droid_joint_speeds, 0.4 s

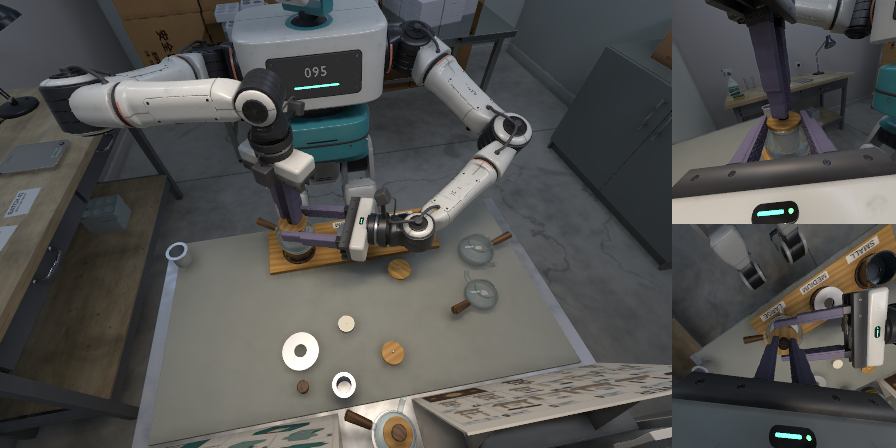R joints 108 30 -91 107 -72 93 -62, 398 -90 158, 0 0 -100, 65 76 0, 20. L joints 70 31 -87 87 -19 53 -96, 399 -90 130, -34 -93 -12, -94 35 0, 59. Torso joints 227. Base. Camera 815 -30 648, -61 5 -79, 13 99 -4

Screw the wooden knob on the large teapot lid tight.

[0.18, -0.01, -0.20, 0.00, 0.12, -0.14, 2.01, 0.89, 0.01, 0.00, 0.00, 0.01, 0.00, 0.00, 0.01, 0.58, -0.004, 0.000, 0.000, 0.000]
